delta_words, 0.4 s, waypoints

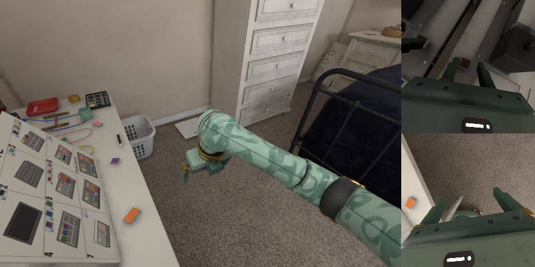R 9 447 374, -12 96 25, 91 0 42, 110. L -730 504 299, -47 76 45, 70 1 71, 44. Base. Camera 541, 0 62 78, 100 0 0

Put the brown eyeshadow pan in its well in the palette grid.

R right 0 L left 7 down 6 away 2 cw 2 open 2 B500500500
